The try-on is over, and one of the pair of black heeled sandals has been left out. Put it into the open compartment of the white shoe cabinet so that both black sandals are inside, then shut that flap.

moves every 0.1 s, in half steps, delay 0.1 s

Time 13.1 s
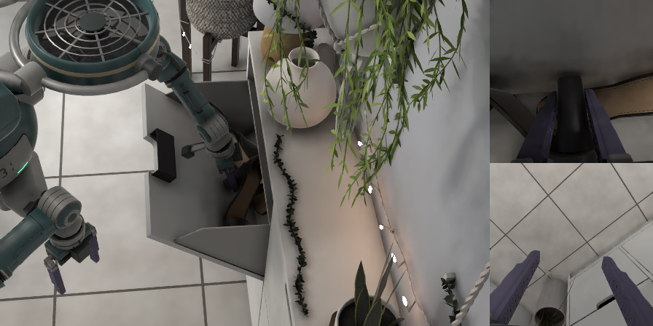C553 R429842437500600500562500578080e389788400 L510900536526596506486497599033e457804545

L522518505
L509504502501500496500
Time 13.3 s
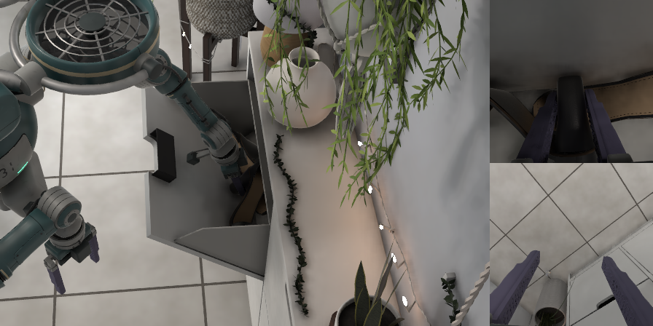C553 R429842437500600500562500578080e389788400 L513903536529595508485496599033e457807542

hold
hold
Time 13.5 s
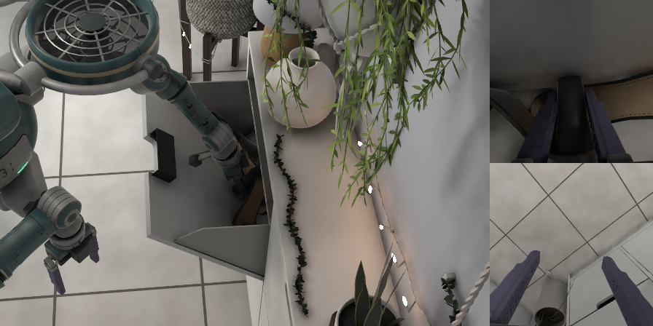C553 R429842437500600500562500578080e389788400 L513904536530595508485496599033e457807542

hold
L504500501
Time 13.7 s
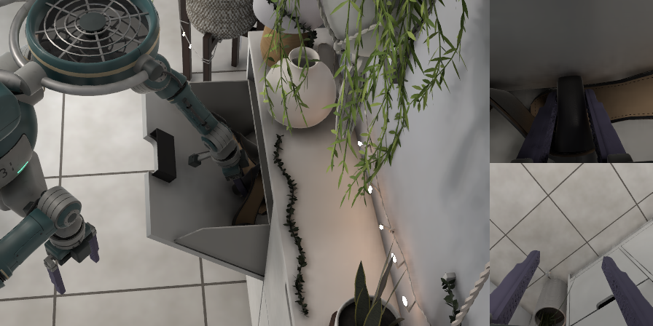C553 R429842437500600500562500578080e389788400 L513903537531595508485496599033e457807542

L506504501
L506506501498500500500
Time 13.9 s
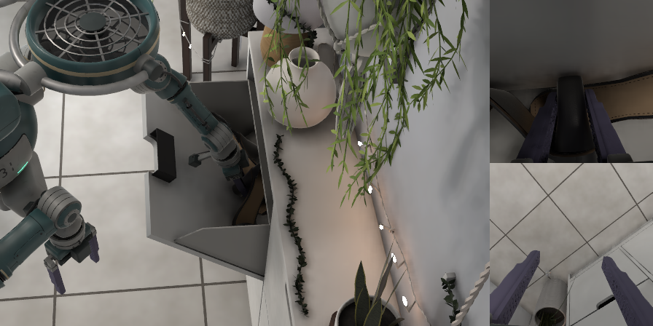C553 R429842437500600500562500578080e389788400 L514904537530595508485496599033e457808541

L507506503
L500498500
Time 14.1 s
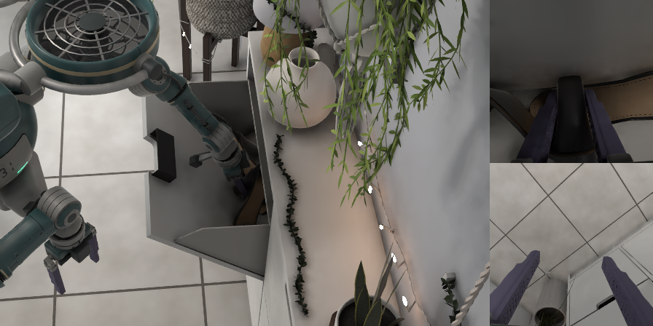C553 R429842437500600500562500578080e389788400 L514904537530595508485497599033e457808540

hold
hold
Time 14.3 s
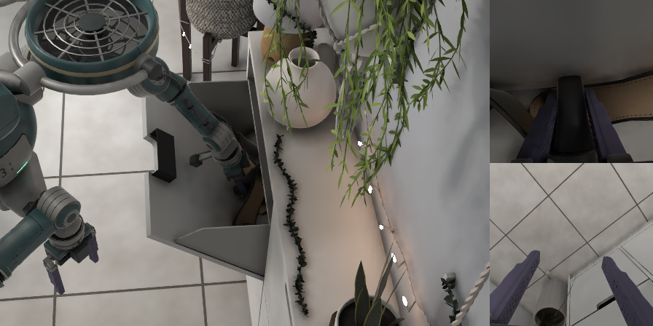C553 R429842437500600500562500578080e389788400 L514904537530595508485497599033e457808541

hold
hold
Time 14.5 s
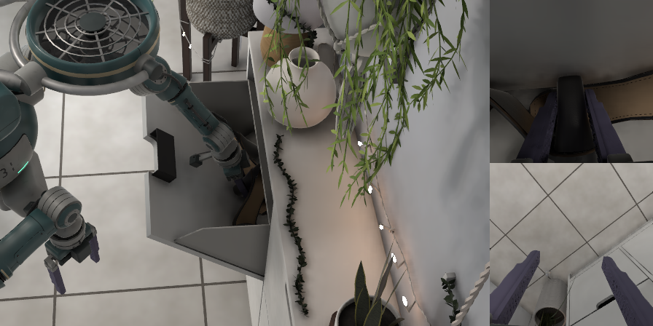C553 R429842437500600500562500578080e389788400 L514904537530595508485496599033e457808541

hold
L502500502500500500514
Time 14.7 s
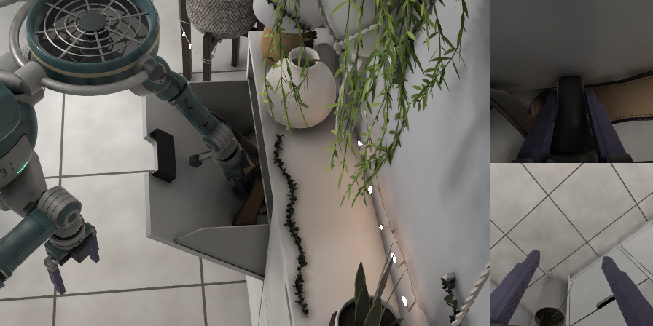C553 R429842437500600500562500578080e389788400 L514904537530595508485496599033e457808541

hold
hold
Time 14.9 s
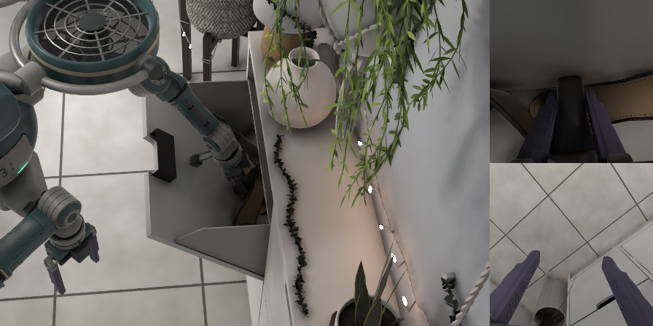C553 R429842437500600500562500578080e389788400 L514904537530595508485496599034e457808541

hold
hold
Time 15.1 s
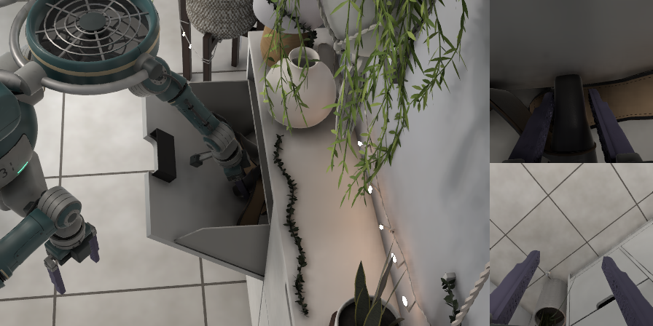C553 R429842437500600500562500578080e389788400 L514904537530595508485496599047e457808541

hold
L496488499
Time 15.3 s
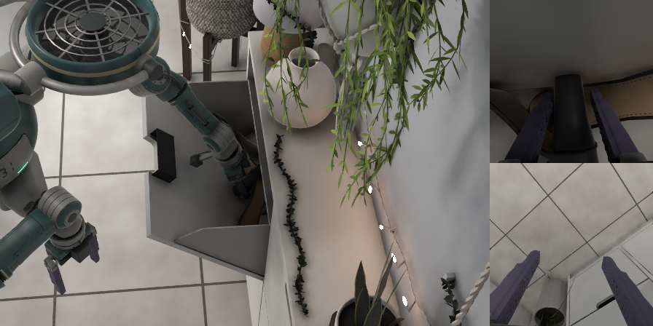C553 R429842437500600500562500578080e389788400 L514904537530595508485496599047e457808541

L485462497
L474440495
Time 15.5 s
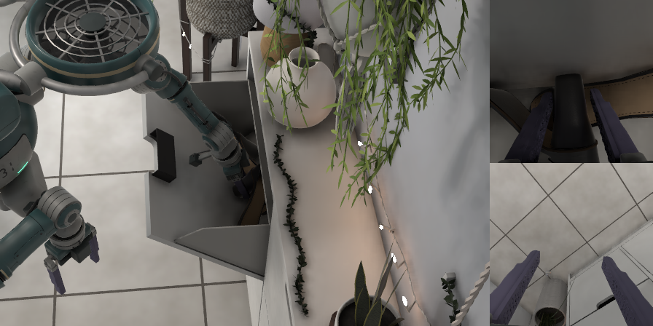C553 R429842437500600500562500578080e389788400 L513900536530595508485496599047e457804545

L465426491
L458420485502498502500
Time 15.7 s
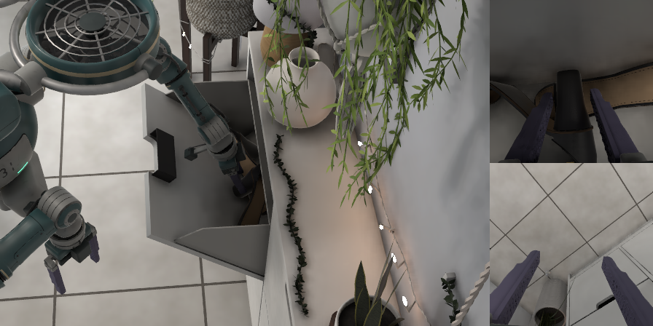C553 R429842437500600500562500578080e389788400 L509892535531595508485496599047e457797552

L452416478505498505500
L447414475508498507500
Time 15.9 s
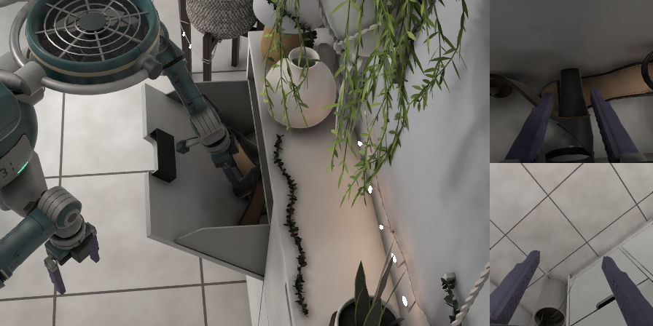C553 R429842437500600500562500578080e389788400 L504883533529595510484494599047e455791557

L445414473510498506500
L442416468510498506500
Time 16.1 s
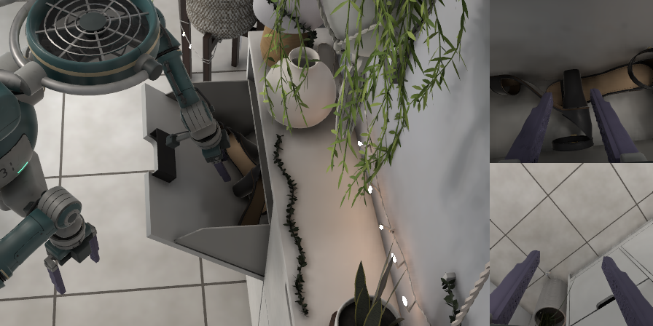C553 R429842437500600500562500578080e389788400 L498873530528595514484491598047e453787560

L439422464510498506500
L436426459512498508500
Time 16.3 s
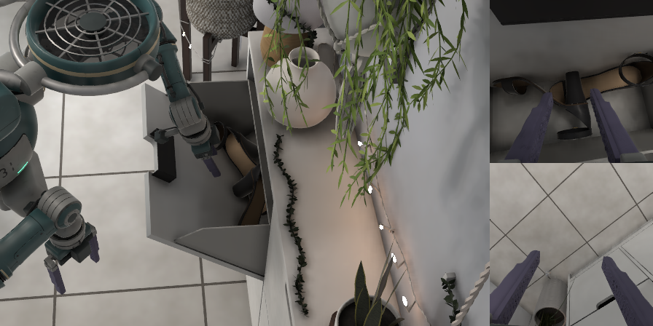C553 R429842437500600500562500578080e389788400 L491865526526595517483487598047e452784561

L432434452512498510500
L426442445513498511500
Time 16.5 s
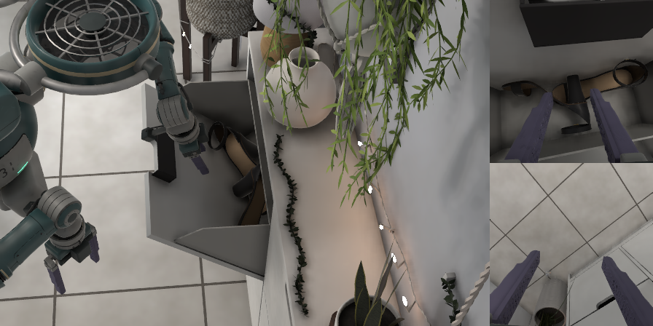C553 R429842437500600500562500578080e389788400 L484857521523595521483482597047e454785559

L420452444515496511500
L413466450517496511500
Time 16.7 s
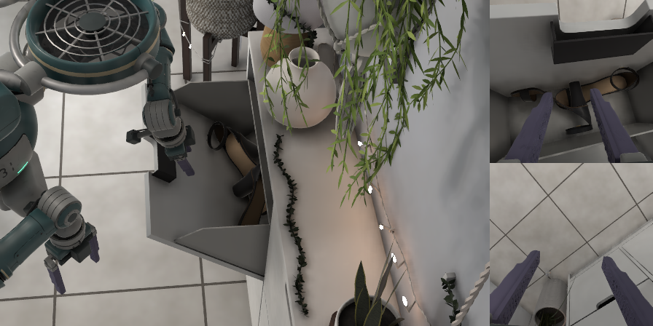C553 R429842437500600500562500578080e389788400 L475852515520594527482477596047e458787554

L405482458514498509500e536524431
L400498463512498510500e533518425
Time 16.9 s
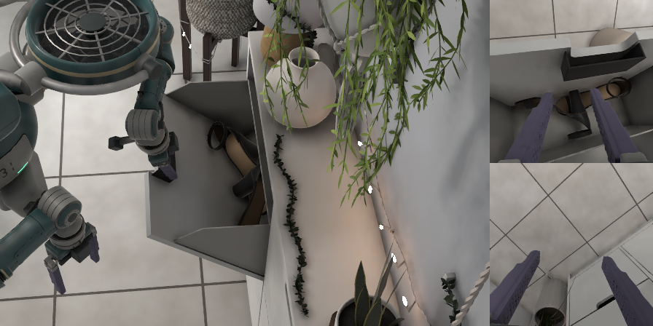C553 R429842437500600500562500578080e389788400 L465849511517593532482471594047e461790547

L398510467512498510500e530516415
L414534474510498508500e521516420
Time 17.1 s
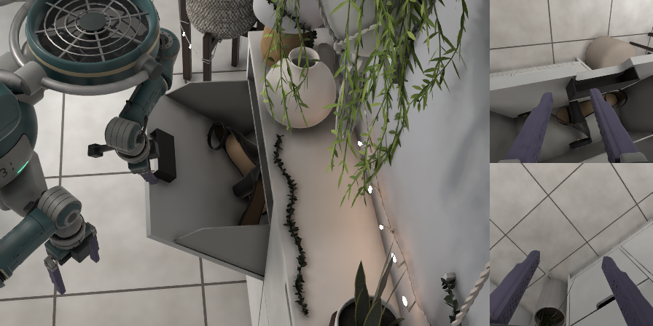C553 R429842437500600500562500578080e389788400 L454850507514592536482467593047e465792537

L453566484507498505500e510516444
L486582493e502520471
